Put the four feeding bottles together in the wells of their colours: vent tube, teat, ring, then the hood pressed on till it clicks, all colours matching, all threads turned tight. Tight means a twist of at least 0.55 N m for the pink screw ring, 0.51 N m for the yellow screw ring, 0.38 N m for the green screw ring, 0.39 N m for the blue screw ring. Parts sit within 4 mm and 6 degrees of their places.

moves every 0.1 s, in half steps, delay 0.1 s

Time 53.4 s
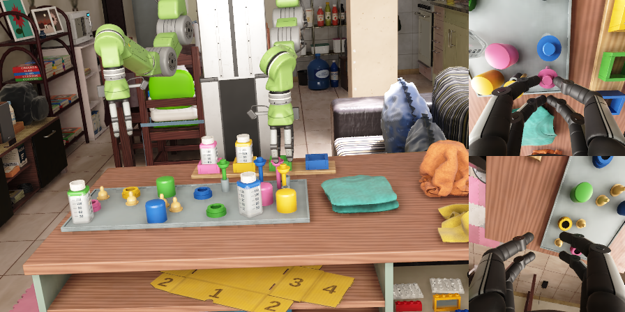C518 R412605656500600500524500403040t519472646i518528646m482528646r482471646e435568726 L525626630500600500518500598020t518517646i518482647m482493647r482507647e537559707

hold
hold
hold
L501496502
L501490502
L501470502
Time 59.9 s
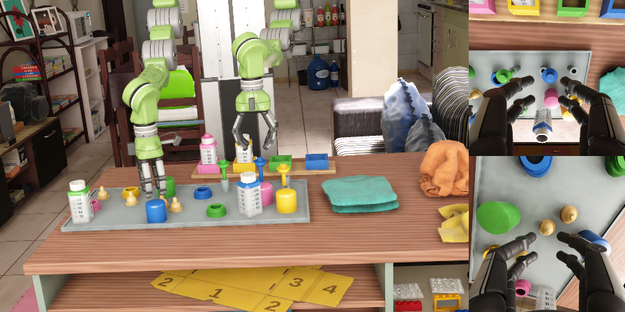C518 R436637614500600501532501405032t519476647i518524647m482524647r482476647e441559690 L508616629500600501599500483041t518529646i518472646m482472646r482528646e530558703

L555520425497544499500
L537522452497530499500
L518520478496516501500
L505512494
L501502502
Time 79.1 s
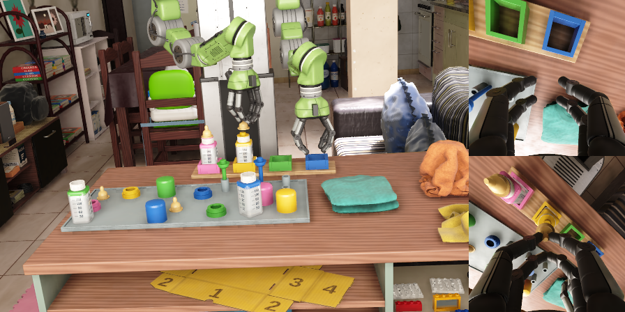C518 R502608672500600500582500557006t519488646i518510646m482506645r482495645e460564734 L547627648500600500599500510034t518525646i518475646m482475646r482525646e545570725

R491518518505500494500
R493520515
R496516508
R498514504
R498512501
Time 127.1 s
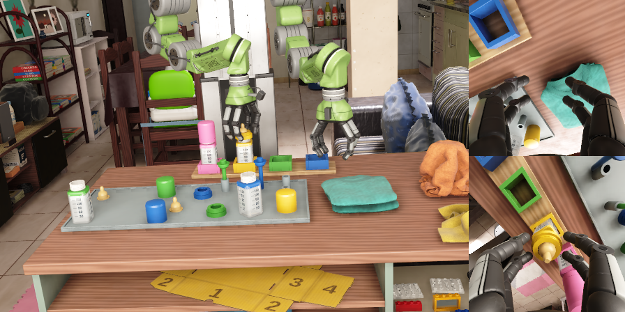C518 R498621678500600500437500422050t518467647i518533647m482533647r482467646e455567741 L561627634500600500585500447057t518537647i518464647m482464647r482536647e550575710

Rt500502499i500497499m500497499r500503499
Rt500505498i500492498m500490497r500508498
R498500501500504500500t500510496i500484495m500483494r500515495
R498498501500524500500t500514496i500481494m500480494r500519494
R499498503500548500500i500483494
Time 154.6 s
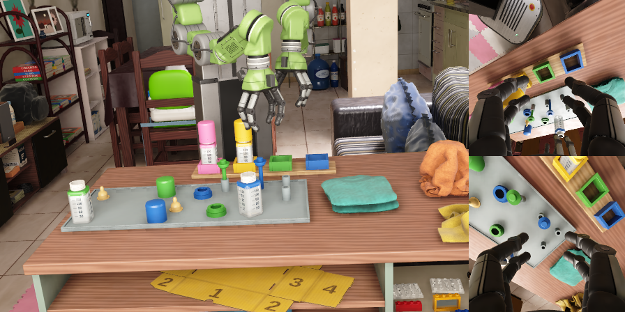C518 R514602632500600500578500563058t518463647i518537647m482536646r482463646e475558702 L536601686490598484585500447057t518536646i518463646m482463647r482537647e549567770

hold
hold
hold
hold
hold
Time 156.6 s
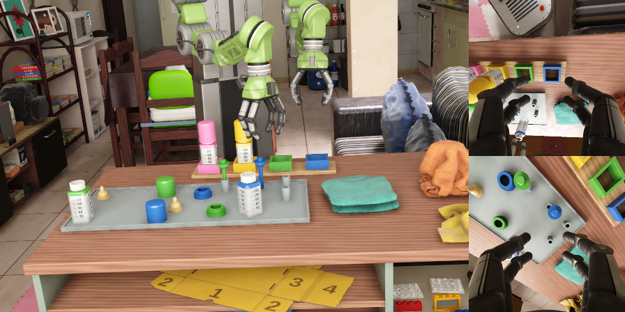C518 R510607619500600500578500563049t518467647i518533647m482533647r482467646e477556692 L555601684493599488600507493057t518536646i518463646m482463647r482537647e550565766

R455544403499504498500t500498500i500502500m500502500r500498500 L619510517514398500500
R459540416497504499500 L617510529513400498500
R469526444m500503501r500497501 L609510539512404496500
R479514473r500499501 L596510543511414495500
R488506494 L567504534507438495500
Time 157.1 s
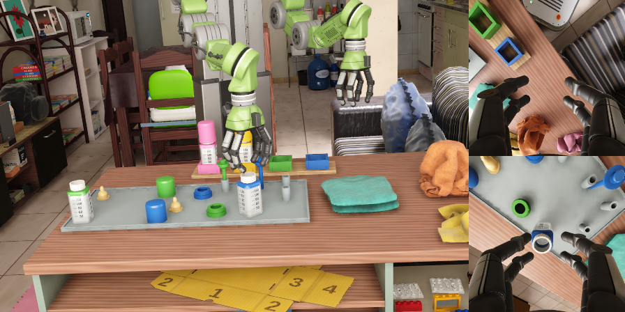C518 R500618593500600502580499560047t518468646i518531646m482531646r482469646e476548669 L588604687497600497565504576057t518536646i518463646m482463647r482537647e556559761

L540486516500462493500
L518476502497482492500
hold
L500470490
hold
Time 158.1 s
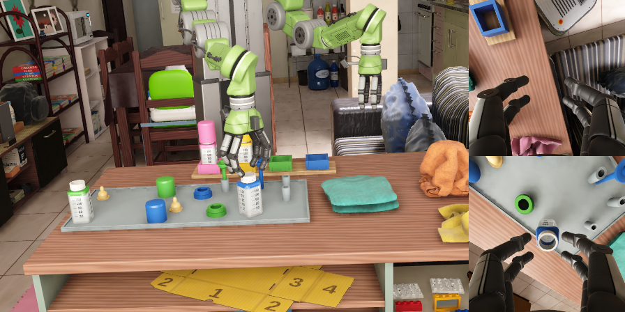C518 R499618591500600500580500560047t518468646i518532646m482532647r482468647e476547668 L598608694499600503536498593057t518536646i518463646m482463647r482537647e557559761

R495518513t500505500i500496500m500494500r500505500e521486481 Le523504470
R493520515i500496500r500505500e517490483
R493516515t500504500i500496500m500494500r500505500
R495510513t500504500i500496500m500494500r500505500
R495506513t500504500i500496500m500494500r500505500
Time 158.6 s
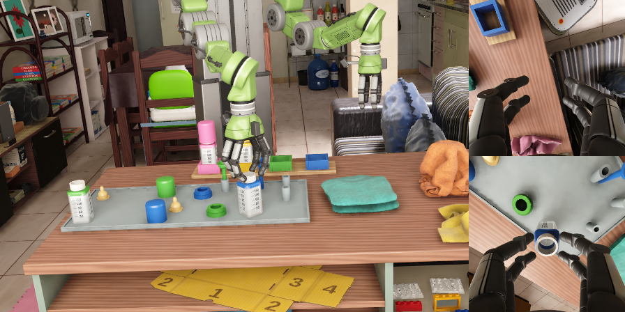C518 R500622591500600500580500560039t518473646i518528646m482526647r482473647e476548668 L598608694499600503536498593057t518536646i518463646m482463647r482537647e557560761

Rt500504500i500496500m500494500r500505500
Rt500504501i500496501m500494500r500505500
Rt500504501i500496501m500494500r500505500
Rt500505500i500496500m500494500r500505500
Rt500506500i500494500m500494500r500505500
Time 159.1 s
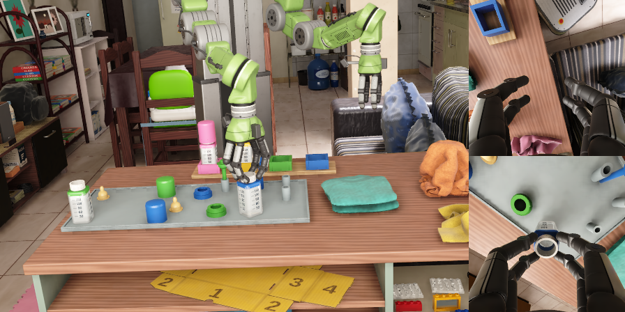C518 R500624591500600500580500560027t518479647i518522647m482518647r482480647e476549668 L598608694499600503536498593057t518536646i518463646m482463647r482537647e557560761

Rt500502500i500494500m500499500r500503500
Ri500495500r500500499
R492496513t500504499i500496499m500494498r500505499
R494476512t500510496i500490495m500485494r500513495
R495448513t500513495i500486494m500482493r500517494
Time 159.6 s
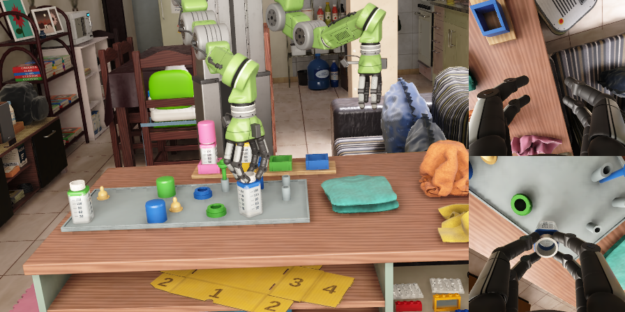C518 R500623591500600500580500560020t518482648i518517647m482516648r482482647e476548668 L598608694499600503536498593057t518536646i518463646m482463647r482537647e557560761

R500414522499498498500
R509392530499494498500t500512495i500485494m500482492r500516493
R521390548500488500500t499514495i500483494m500481492r500517493
R535404565503482501500t499515494i500482492m500479491r500519492
R549434585503474501500
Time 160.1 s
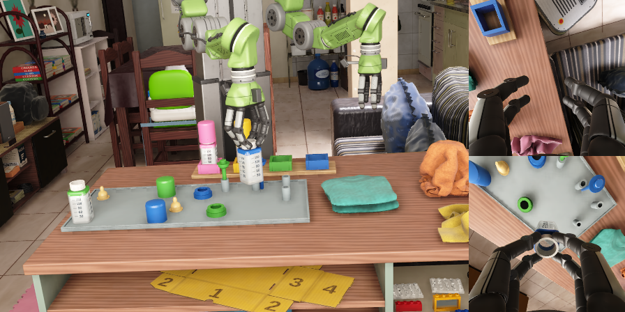C518 R503601596500600499577501564016t519484646i518516646m482514647r482486646e476544674 L598608694499600503536498593057t518536646i518463646m482463647r482537647e557560761

R558462601503470501500i500481492
R562486610503468501500i500482492
R565498611503466501500
R566506613502466499500
R563508612502468499500e540504543 L500476493
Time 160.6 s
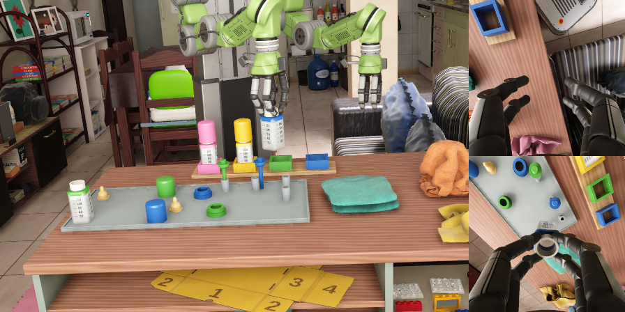C518 R520590621500600499557501582015t519485646i518516646m482514647r482486646e481544692 L598608694499600503536498593057t518536646i518463646m482463647r482537647e557560761

R564508614503466501500e541500538
R564508614503466501500e542502532
R563512612502466499500e542508529
R563516609502468499500e541516525
R558538606502470499500e546532517 Le522504472
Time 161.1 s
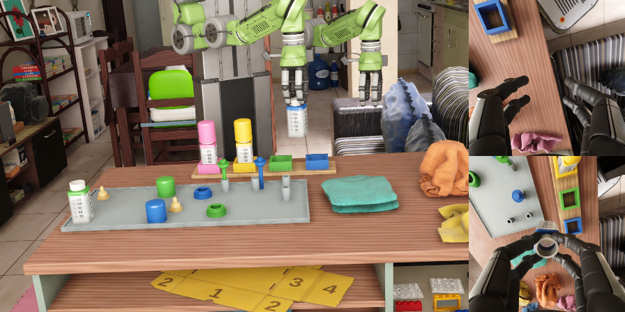C518 R539591650500600499529501596015t519484646i518516646m482514647r482486646e483547709 L599606693500600501536499593057t518536646i518463646m482463647r482537647e557558761

R550562594502472499500
R535584568502480499500
R521592544502488499500
R506574523502494499500
R497548509
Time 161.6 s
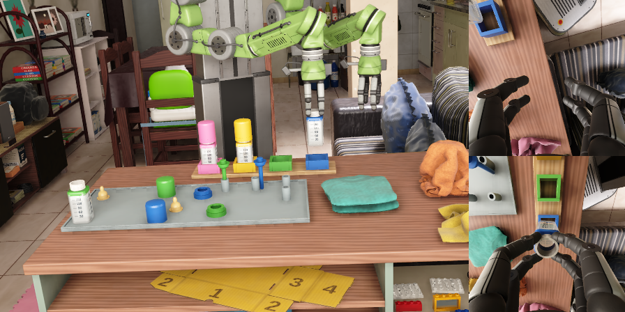C518 R553608671500600500508500600015t519484646i518516646m482514647r482486646e485558718 L598609695498600503536497593057t518536646i518463646m482463647r482537647e556559762

R492524503
hold
hold
hold
hold
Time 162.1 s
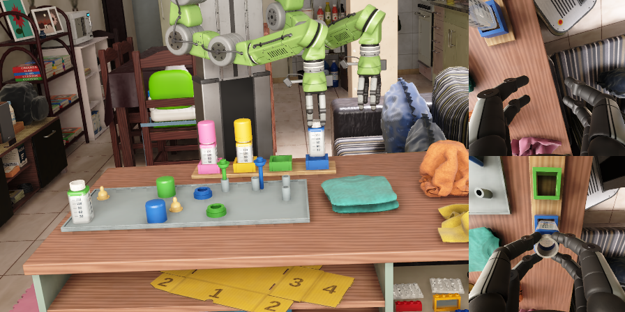C518 R553614671500600500508500600015t519484646i518516646m482514647r482486646e485562718 L598609694498600503536497593057t518536646i518463646m482463647r482537647e556559761

hold
hold
hold
hold
R492504503500496500500
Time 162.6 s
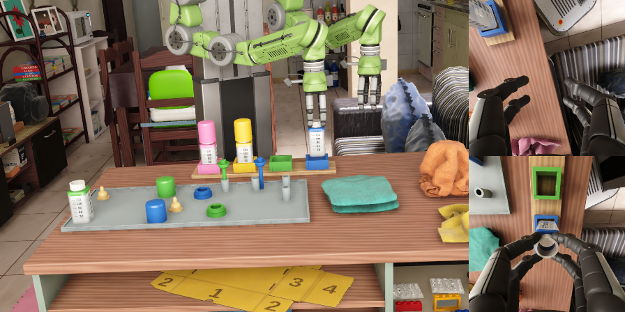C518 R553614671500600500508500600015t519484646i518516646m482514647r482486646e485562718 L598609695498600503536497593057t518536646i518463646m482463647r482537647e556559762

R491504501500490500500
R491506501500488500500
R492510503
R493512505
R493512505
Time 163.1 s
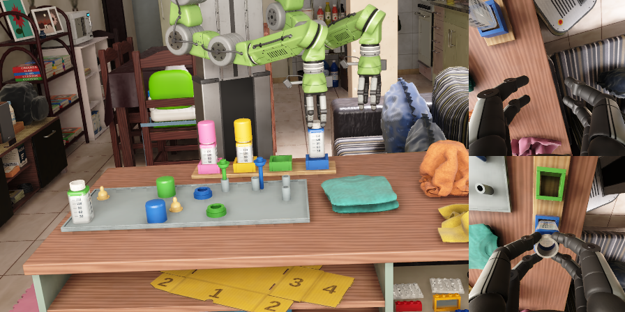C518 R553615671500600500501500600015t519484646i518516646m482514647r482486646e485562718 L598609695498600503536497593057t518536646i518463646m482463647r482537647e556559761

R494512502499500498500i501482492m501480491r501518492
R492514503i501482492m501480491r501518492
R493516505i501482493m501480491r501518492
R492500503500500500500i501483493m501480492r501518492 L495500503500500500500 B500500500
R492500506i501483493m501481492r501518492
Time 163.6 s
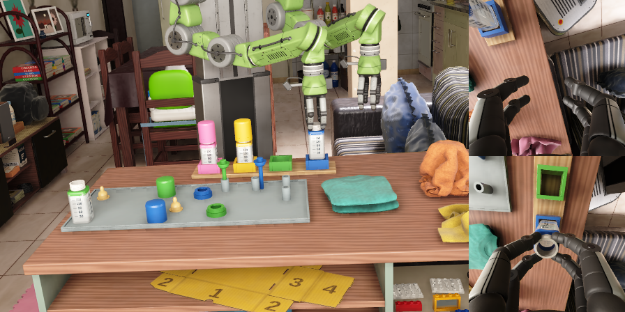C518 R553616671501600499501501600015t519484646i518515645m482513646r482486646e485563718 L598608695499600503536498593057t518536646i518463646m482463647r482537647e557559761

Ri501483493m501480492r501518492
Ri501482493m501480491r501518492
Ri502482493m502480491r502518492
Ri502482493m502480491r502518492
R495500503i502482492m502480491r502518492e534482479 Le521490474
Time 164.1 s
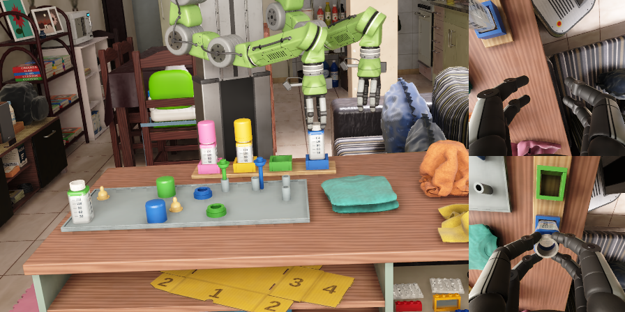C518 R552616671501600500501500600015t519485646i518516646m482514647r482486646e485563719 L597610695497600505536496593057t518536646i518463646m482463647r482537647e557559762

R493494505i502482492m502480491r502518492e534480479
R493488505i502482492m502480491r502518492e534486479
R493492505i502482492m502480491r502518492
Ri502482492m502480491r502518492
Ri502482492m502480491r502518492
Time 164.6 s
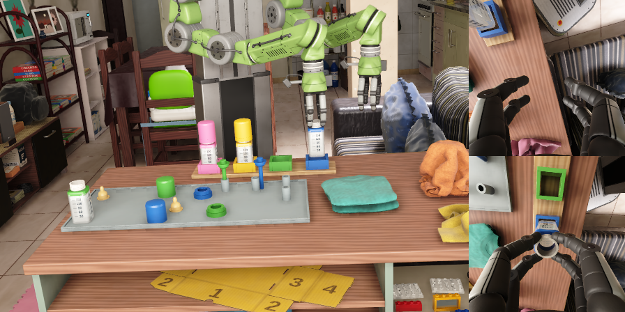C518 R553614671501600500501500600015t519485646i518515646m482514647r482486646e485561719 L598609695498600504536497593057t518536646i518463646m482463647r482537647e557558762

R492502503i502482492m502480491r502518492
Ri502482492m502480491r502518492
Ri502482492m502480491r502518492
Ri502482492m502480491r502518492
Ri502482492m502480491r502518492
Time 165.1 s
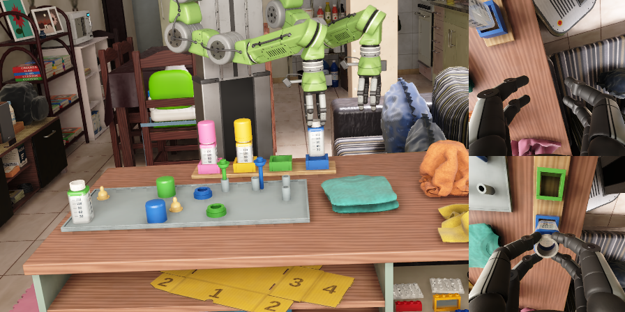C518 R552614671501600500501500600015t519485646i518515646m482514647r482486646e485560719 L598609695498600504536497593057t518536646i518463646m482463647r482537647e557558762

Ri502482492m502480491r502518492
Ri502482492m502480491r502518492
Ri502482492m502480491r502518492
Ri502482492m502480491r502518492
R492504503i502482492m502480491r502518492
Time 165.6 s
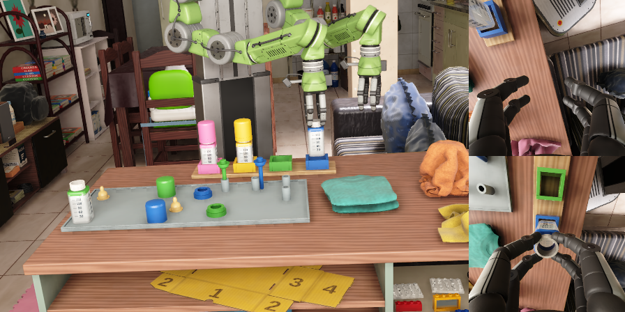C518 R552614671501600500501500600015t519485646i518515646m482514647r482486646e485560719 L598609695498600504536497593057t518536646i518463646m482463647r482537647e557558762

R491506504i502482492m502480491r502518492
Ri502482492m502480491r502518492
Ri502482492m502480491r502518492
Ri502482492m502480491r502518492
Rt498515493i502482492m502480491r502518492
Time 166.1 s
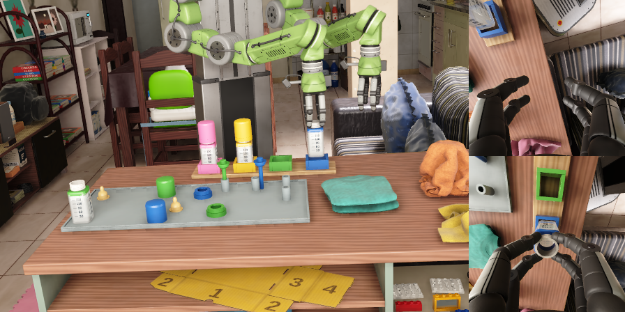C518 R552614671501600500501500600015t519485646i518515646m482514647r482486646e484561719 L598609695498600504536497593057t518536646i518463646m482463647r482537647e557558762

Ri502482492m502480491r502518492
R494504502i503482492m503480491r503518492
R494506502i503482492m503480491r503518492
R493508505i503482493m503480492r503518493
R493510505500502500500i503482493m503480492r503518493
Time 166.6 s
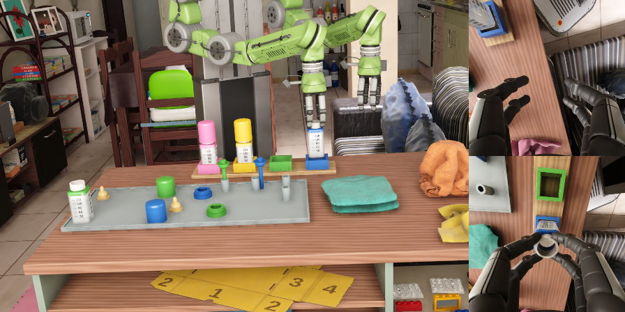C518 R552615671501600500501500600015t519484646i518515646m482514647r482486646e484561719 L598609695498600504536497593057t518536646i518463646m482463647r482537647e557558762

R493512505i503482492m503480491r503518492
R494512502i503482492m503479491r503517492
R492514503i503482492m503479491r503517492
R491518504i503482493m503479491r503518492
R494500502i503483493m503479491r503518492 L495500503500500500500
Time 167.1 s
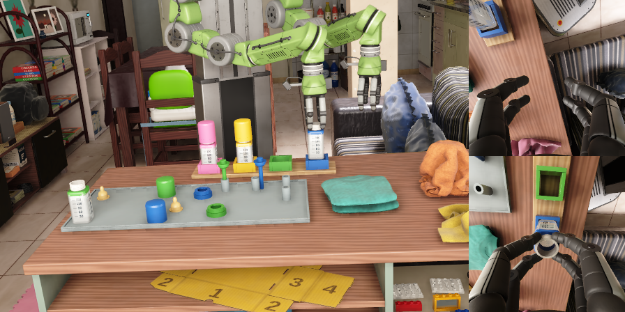C518 R552616671501600500502500600015t519485646i518515645m482514647r482486646e485562719 L598609695498600504536497593057t518536646i518463646m482463647r482537647e557558762

R491500504t499514494i503483493m503479491r503518492
Ri503482493m503479491r503518492
R493502505i503482493m503479491r503518492
Ri503482493m503479491r503518492
Ri503482493m503479491r503518493
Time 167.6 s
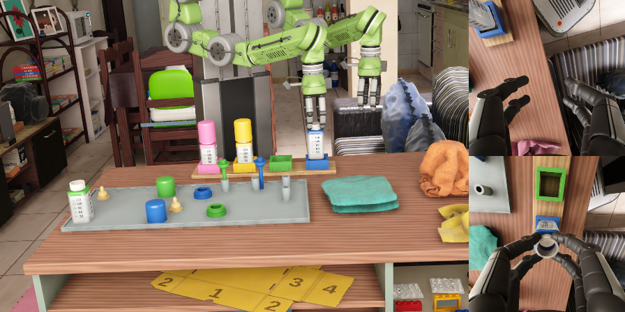C518 R552616671500600500502500600015t519485646i518516646m482514647r482486646e485562719 L598610695498600504536497593057t518536646i518463646m482463647r482537647e557558762

Ri503482492m503479490r503518492
R492498503i503482492m503479490r503518492
R491492504i503482492m503479490r503518492
R492492503i503482492m503479491r503518492
Ri503482492m503479491r503518492
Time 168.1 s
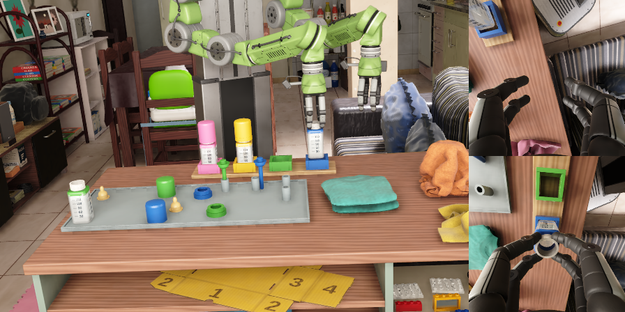C518 R552615671500600500502500600015t519485646i518516646m482514647r482486646e484561719 L598610695497600504536497593057t518536646i518463646m482463647r482537647e557558762

R495500503i503482493m503479491r503518492
Ri503482492m503479490r503518492
Ri503482492m503479490r503518492
Ri503482492m503479490r503518492
Ri503482493m503479491r503518493
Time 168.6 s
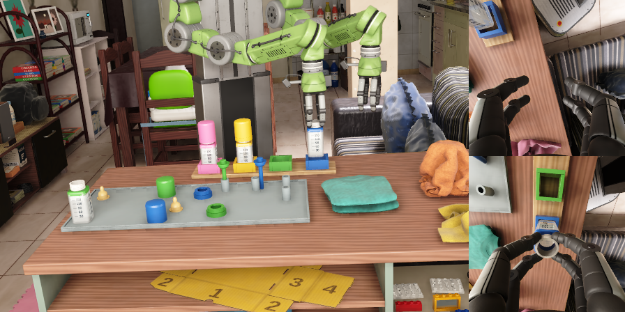C518 R552614671500600500502500600015t519485646i518516646m482514647r482486646e485561719 L598610695498600504536497593057t518536646i518463646m482463647r482537647e557558762

Ri503482493m503479491r503518492
Ri503482492m503479490r503518492
Ri503482492m503479490r503518492
Ri503482492m503479490r503518492
R495504503i503482492m503479490r503518492
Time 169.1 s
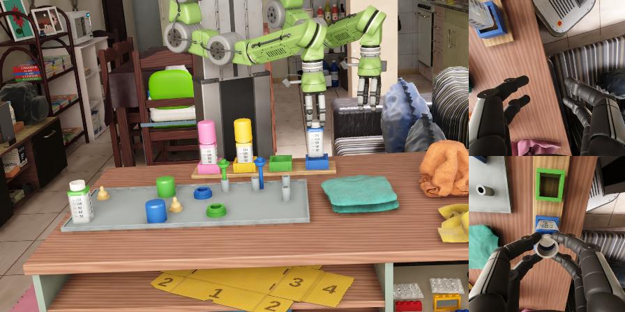C518 R552614671500600500502500600015t519485646i518516646m482514647r482486646e484561719 L598610695498600504536497593057t518536646i518463646m482463647r482537647e557558762

R495508503i503482493m503479491r503518492
R495508503i503482493m503479491r503518492
R495506503i503482492m503479490r503518492
R495504503i503482492m503479490r503518492
Ri503482492m503479490r503518492
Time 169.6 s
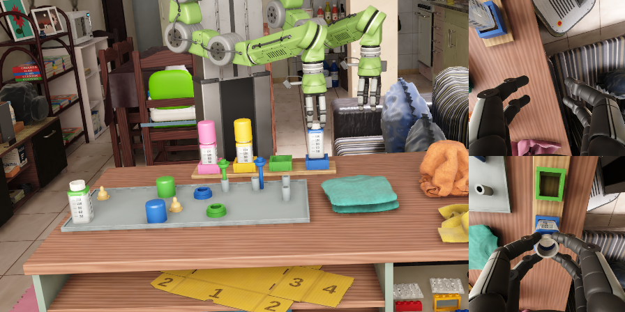C518 R552615671500600500502500600015t519485646i518516646m482514647r482486646e485561719 L598610695498600504536497593057t518536646i518463646m482463647r482537647e557558762

Ri503482492m503479490r503518492
Ri503482492m503479490r503518492
Ri503482492m503479490r503518492
Ri503482492m503479490r503518492
Ri503482493m503479491r503518492
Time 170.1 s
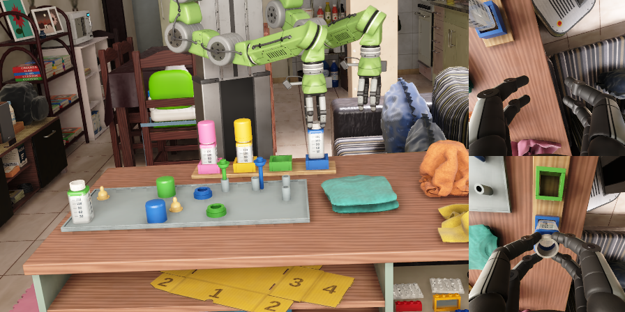C518 R552615671500600500502500600015t519485646i518516646m482514647r482486646e485561719 L598610695498600504536497593057t518536646i518463646m482463647r482537647e557558762

R495502503i503482493m503479491r503518492
Ri503482492m503479490r503518492
R495504503i503482492m503479490r503518492
Ri503482492m503479490r503518492
R495506503i503482492m503479490r503518492
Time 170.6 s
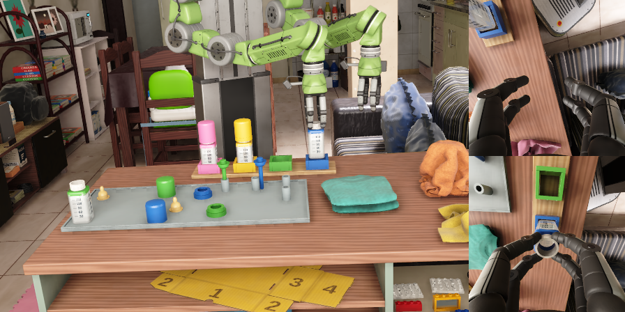C518 R553615671500600500502500600015t519485646i518516646m482514647r482486646e485561719 L598610695498600504536497593057t518536646i518463646m482463647r482537647e557558762

R495506503i503482493m503479491r503518492
R494508502i503482493m503479491r503518492
R494510502i503482493m503479491r503518492
R494512502i503482492m503479490r503518492
R493510505i503482492m503479490r503518492
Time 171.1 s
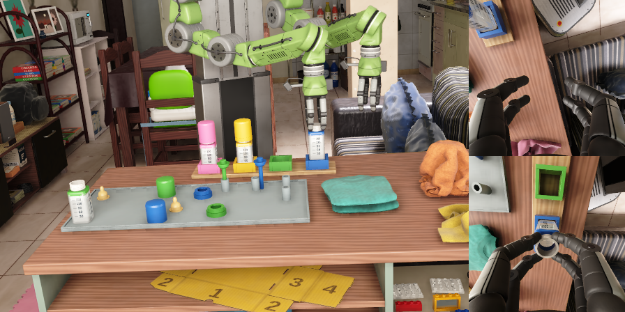C518 R553617671500600500502500600015t519485646i518516646m482514647r482486646e485562719 L598610695498600504536497593057t518536646i518463646m482463647r482537647e557558762

R493510505i503482492m503479490r503518492
R493512505i503482492m503479490r503518492
R494510502i503482493m503479491r503518492
R494510502i503482493m503479491r503518492
R493512505t498514495i503482493m503479491r503518492
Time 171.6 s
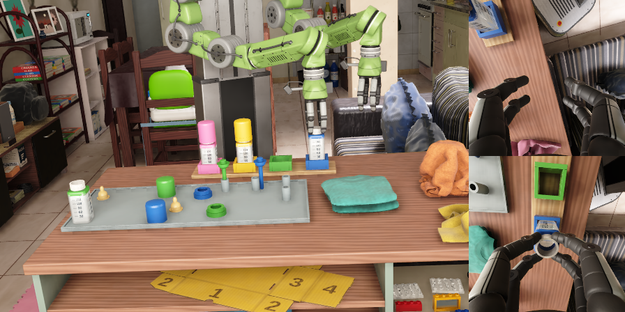C518 R553619671500600500502500600015t519485646i518516646m482514647r482486646e485563719 L598610695498600504536497593057t518536646i518463646m482463647r482537647e557558762

R493512505i503482492m503479490r504518492
R492510503i504482492m504479490r504518492
R494510502i504482492m504479490r504518492
R495512503i504482493m504479491r504518492
R495510503t499515494i504482493m504479491r504518492
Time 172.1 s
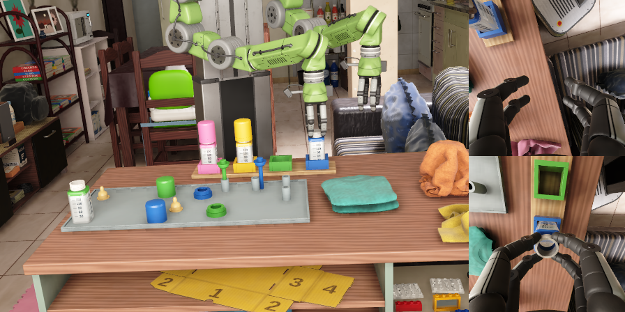C518 R553622671500600500502500600015t518484647i518516646m482514647r482486646e485564719 L598610695498600504536497593057t518536646i518463646m482463647r482537647e557558762

Ri504482493m503479491r504518492
R492504503i504482493m503479491r504518492
Ri504482493m503479491r504518492
Ri504482493m503479491r504518492
Rt499512495i503485494m503482493r503515494
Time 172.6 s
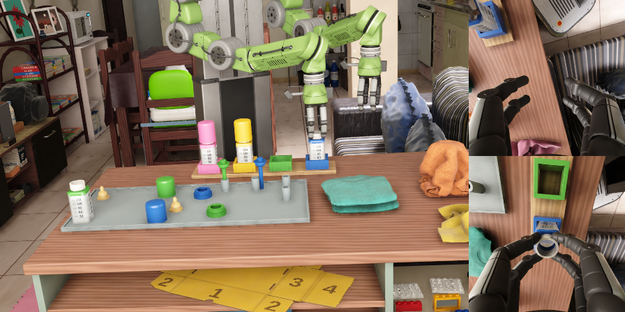C518 R553623671500600500502500600015t518484647i518516646m482514647r482486646e485565719 L598610695498600504536497593057t518536646i518463646m482463647r482537647e557558762

Rt499505498i501493498m501492497r501507498
Rt500499500i500501500m500501500r500499500
R495504503500498500500t500499500
Rt500499500i500502500m500501500r500499500
R492500503t500498500i500502500m500501500r500498500
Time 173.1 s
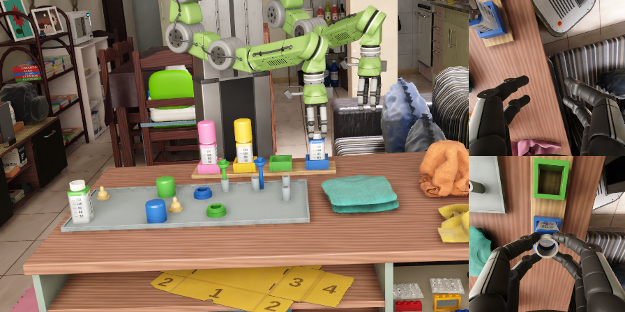C518 R553623671500600500502500600019t519482647i518517646m482516647r482484647e485565719 L598610695498600504536497593057t518536646i518463646m482463647r482537647e557558762

R492496503t500496500i500504500m500505500r500495500
R491480501500498500500t500489499i500511500m500513499r500488499
R484460499t500486500i500516500m500517499r500484500
R451456485t500490500i500511500m500512499r500489500
R414464467500502500500t500496500i500505500m500506500
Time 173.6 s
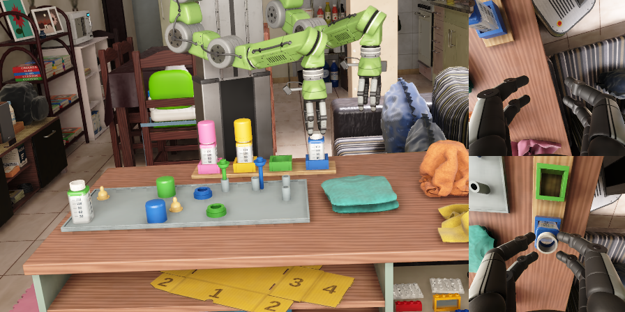C518 R552618671500600500500500600039t519472646i518527646m482526647r482474646e484563719 L598610695497600504536497593057t518536646i518463646m482463647r482537647e557558762

R389482455m500501500
R379498452
R379506452501502502500
R381508451
R383508450
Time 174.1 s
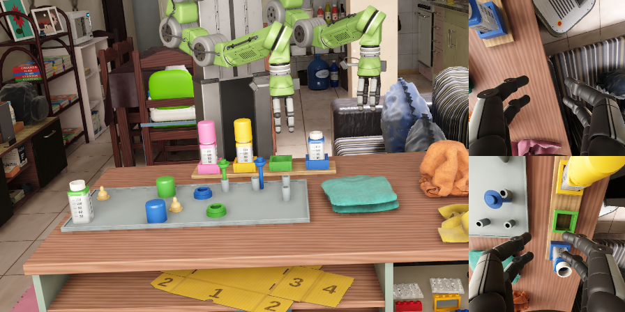C518 R525613659501600500502500600048t519468646i518532646m482532646r482469647e471562721 L597610695498600504536497593057t518536646i518463646m482463647r482537647e557558761

R383508450498502501500
R381508451e494510467 Le521502474
R379508452e494510460
R380506449499502503500e495502455
R380506449
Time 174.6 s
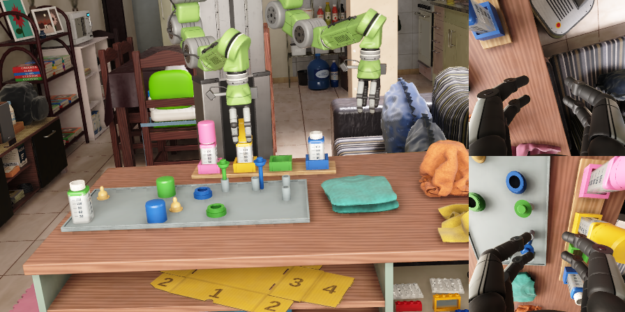C518 R495614646501600500503500600048t519468646i518532646m482532646r482469647e464563720 L597612696497600506536496593057t518536646i518463646m482463647r482537647e557558762

R381506451498502501500
R381506451
R383508450
R383506450501502502500
R383506450
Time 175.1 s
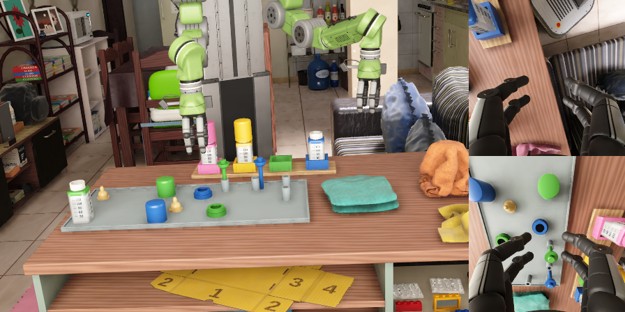C518 R464615632501600500504500600048t519468646i518532646m482532646r482468647e458562712 L597612696497600506536496593057t518536646i518463646m482463647r482537647e557558762

R383504450498502501500
R383504450
R383504450
R383506450498502501500
R383506450
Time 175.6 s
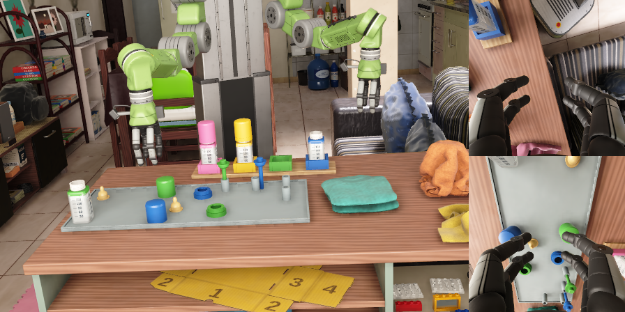C518 R432616619501600501506499600048t519468646i518532646m482532646r482468647e447558696 L597611696497600506536496593057t518536646i518463646m482463647r482537647e557558761

R384504449
R384504449498502504500
R391506451
R400506454
R427506468e466458441 Le520496472
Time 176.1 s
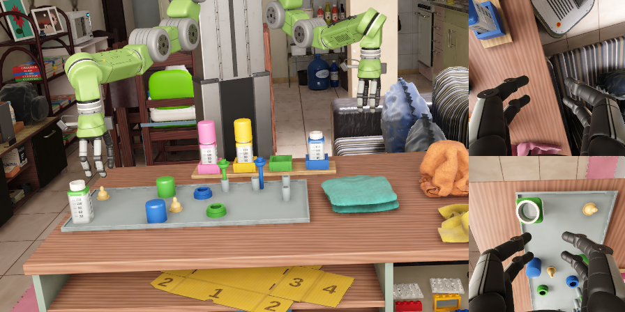C518 R402618606500600501508499600048t519468646i518532646m482532646r482468647e430548678 L597611695497600506536496593057t518536646i518463646m482463647r482537647e557558761

R455506480e484476460 Le518494473
R479506490e500490476
Re513494486
R499502503
hold
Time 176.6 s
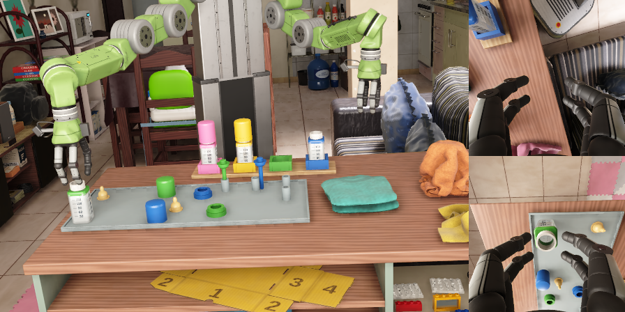C518 R391619601500600500508500600048t519468646i518532646m482532646r482468646e422542670 L597612696497600506537496593057t518536646i518463646m482463647r482537647e558558761

hold
hold
hold
hold
hold
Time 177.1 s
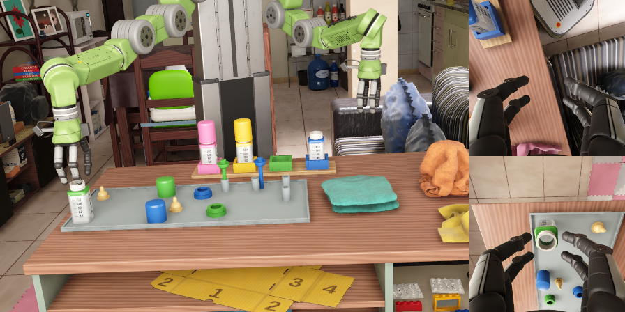C518 R390619601500600500508500600048t519468646i518532646m482532646r482468647e422542671 L597612696497600506536496593057t518536646i518463646m482463647r482537647e558558761

hold
hold
R499502503
R501502502
R501502502
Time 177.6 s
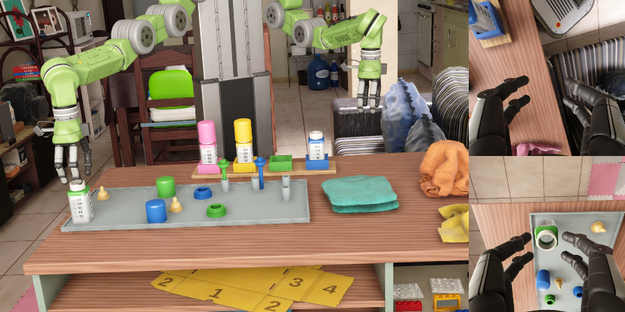C518 R391619601499600500508500600048t519468646i518532646m482532646r482468647e422542671 L597612696497600506536496593057t518536646i518463646m482463647r482537647e558558761

hold
hold
R497510502t500504500i500496500m500496500r500504500
R495520503499502498500t500505500i500495500m500495500r500505500
R497522502
